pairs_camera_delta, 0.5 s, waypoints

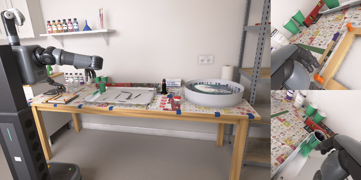R -440 -110 1621, 4 95 32, 16 -32 93, 96, tips 17 -13 122, 29 104 124, 6 107 125, -18 107 121. L -806 26 1837, 10 92 37, -70 33 -63, 49, tips 17 -14 124, 26 -79 124, 6 -79 124, -13 -40 66. Base. Camera 603, -6 -95 -31

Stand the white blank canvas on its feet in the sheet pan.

R: position x=+0 y=+0 z=+0 thumb thumb_x=+0 thumb_y=+0 thumb_z=+0 index index_x=+0 index_y=+1 index_z=+0 middle middle_x=+0 middle_y=+0 middle_z=+0 ring ring_x=+0 ring_y=+0 ring_z=+0 | L: position x=+21 y=-27 z=-16 rotation rx=-1.8 ry=-8.5 rz=-2.4 grip=+1 thumb thumb_x=+0 thumb_y=+0 thumb_z=+0 index index_x=+0 index_y=-1 index_z=+0 middle middle_x=+0 middle_y=+0 middle_z=+0 ring ring_x=+0 ring_y=+0 ring_z=+0 | base forward=+0 left=+0 turn_left=+0.0
